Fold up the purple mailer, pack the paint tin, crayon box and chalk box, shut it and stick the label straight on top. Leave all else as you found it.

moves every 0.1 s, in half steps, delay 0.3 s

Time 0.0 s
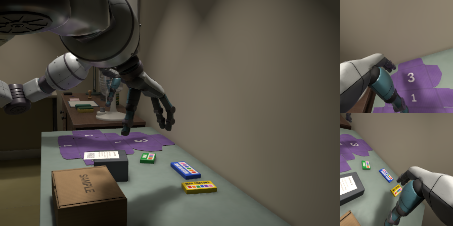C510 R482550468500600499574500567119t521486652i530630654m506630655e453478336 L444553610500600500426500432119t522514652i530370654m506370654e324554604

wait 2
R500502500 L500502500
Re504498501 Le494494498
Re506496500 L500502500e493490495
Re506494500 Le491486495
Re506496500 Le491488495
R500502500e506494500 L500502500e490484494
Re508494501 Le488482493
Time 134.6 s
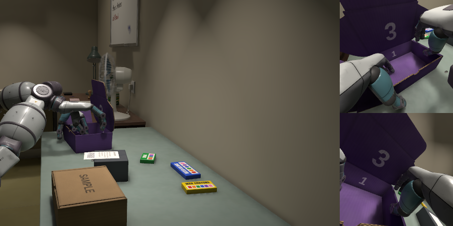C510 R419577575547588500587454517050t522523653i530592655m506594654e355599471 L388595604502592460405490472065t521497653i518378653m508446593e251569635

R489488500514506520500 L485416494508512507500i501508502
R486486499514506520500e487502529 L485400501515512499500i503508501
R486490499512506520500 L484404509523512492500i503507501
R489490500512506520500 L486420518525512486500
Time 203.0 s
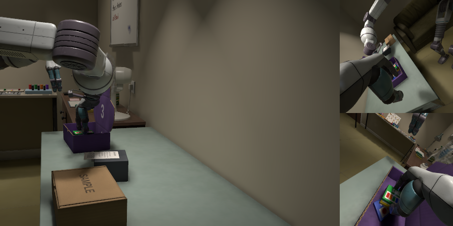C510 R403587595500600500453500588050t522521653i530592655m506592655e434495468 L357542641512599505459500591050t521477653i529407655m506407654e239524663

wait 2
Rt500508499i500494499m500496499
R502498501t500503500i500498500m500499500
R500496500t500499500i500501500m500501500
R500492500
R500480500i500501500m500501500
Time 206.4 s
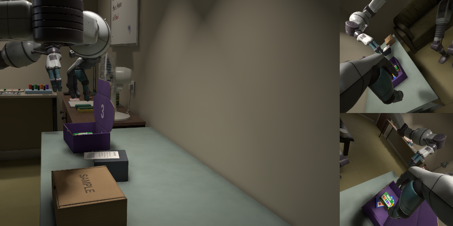C510 R406543573509599510428500569070t522513653i530603655m506603655e428481437 L358543640512599505460500592050t521477653i529407655m506407654e241524662

B462507442
B468505452
B479503467
B491502485
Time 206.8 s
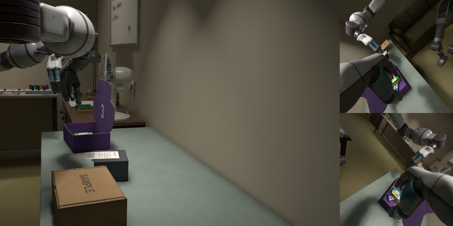C510 R403543542511599509439500579070t522513653i530603655m506603655e402481404 L366542616513599503475500597050t521477653i529407655m506407654e255524656

hold
hold
hold
hold
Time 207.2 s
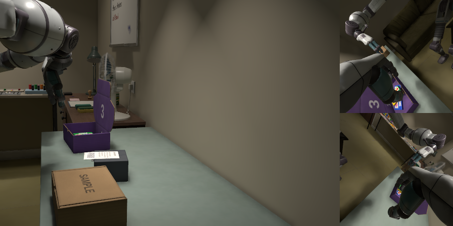C510 R399542526512599508446499584070t522513653i530603655m506603655e391481392 L368542603513599503483499599050t521477653i529407655m506407654e260524653

R497496497
hold
hold
hold
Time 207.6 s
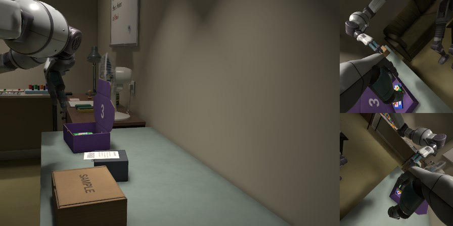C510 R400543527511599508446500584070t522513653i530603655m506603655e392481393 L369543604513599502483500599050t521477653i529407655m506407654e260524653

R513500511501492498500t500505500i500497500m500496500 L512500513501508498500t501497500i501504500m500503500
R525498523501482496500t500508500i500493500m500493500 L522496526501516496500t501496500i501505500m500505500
R539498537501474496500t500511500i500490500m500490500 L537496542501524496500t500496500i500505500
R550498547502468494500t500511500i500489500m500489500e530506565 L547498555502530494500t500496500i500503500m500503500
